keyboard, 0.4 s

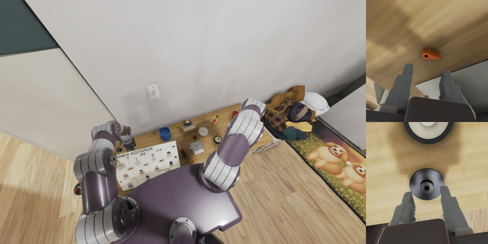R 316 898 372, 0 100 0, 93 0 36, 39. L -402 892 353, -12 97 -22, 90 1 -44, 41. Base. Camera 955, 0 82 57, 100 0 0

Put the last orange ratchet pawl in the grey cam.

L> f3 s1
